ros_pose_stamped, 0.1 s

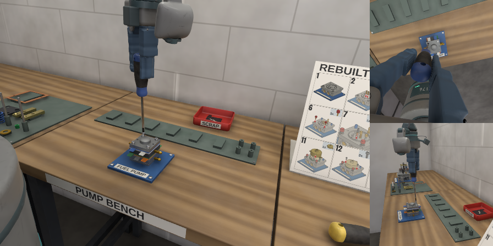R 434 -143 229, -1 1 -100, -53 -85 0, 31. Base. Camera -52 -417 372, 85 30 -43, 36 -93 7
pose: {position: {x: 0.4335, y: -0.1431, z: 0.2292}, orientation: {x: -0.961, y: 0.277, z: 0.004, w: 0.002}}
gripper: {position: 0.0308}
base: {forward: 0.0000, left: 0.0000, turn_left: 0.000}

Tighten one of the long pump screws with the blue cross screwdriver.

pose: {position: {x: 0.4307, y: -0.1394, z: 0.2270}, orientation: {x: -0.961, y: 0.277, z: 0.000, w: 0.005}}
gripper: {position: 0.0225}
base: {forward: 0.0000, left: -0.0001, turn_left: 0.000}
